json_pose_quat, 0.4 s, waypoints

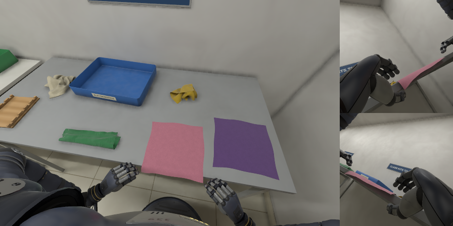R 250 -128 -3, 59 71 -37, 24 28 93, 43, tips 15 18 124, 21 76 125, 4 76 125, -13 76 122, -28 78 109. L 248 194 -3, 60 -71 -37, -24 29 -93, 43, tips 14 -18 124, 21 -76 125, 4 -76 125, -12 -76 122, -28 -78 110. Base. Head 10 52. Camera 124 13 642, 60 11 -79, 17 -98 0
{"right": {"position": [0.250, -0.128, -0.003], "rotation": [0.190, 0.282, 0.779, 0.527], "gripper": 0.043, "thumb": [0.015, 0.018, 0.124], "index": [0.021, 0.076, 0.125], "middle": [0.004, 0.076, 0.125], "ring": [-0.013, 0.076, 0.122], "little": [-0.028, 0.078, 0.109]}, "left": {"position": [0.248, 0.194, -0.003], "rotation": [0.191, -0.284, 0.779, -0.526], "gripper": 0.043, "thumb": [0.014, -0.018, 0.124], "index": [0.021, -0.076, 0.125], "middle": [0.004, -0.076, 0.125], "ring": [-0.012, -0.076, 0.122], "little": [-0.028, -0.078, 0.110]}, "base": [0.000, 0.000, 0.000], "head": [0.175, 0.909]}

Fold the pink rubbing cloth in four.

{"right": {"position": [0.279, -0.097, 0.001], "rotation": [0.192, 0.282, 0.782, 0.522], "thumb": [0.015, 0.019, 0.124], "index": [0.020, 0.076, 0.125], "ring": [-0.013, 0.075, 0.122], "little": [-0.028, 0.077, 0.109]}, "left": {"position": [0.280, 0.162, -0.004], "rotation": [0.192, -0.285, 0.780, -0.523], "thumb": [0.015, -0.018, 0.124], "middle": [0.004, -0.075, 0.125]}, "head": [0.177, 0.909]}
